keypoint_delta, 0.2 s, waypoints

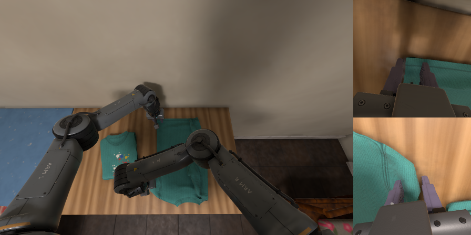R -137 788 -23, 9 100 0, -98 9 -18, 36. L -113 793 336, 5 100 3, 100 -5 0, 33. Base. Head 0 66. Camera 815, 0 91 41, 100 0 0

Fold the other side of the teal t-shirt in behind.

R501513500499499500499499500 L500509500500500500500501500
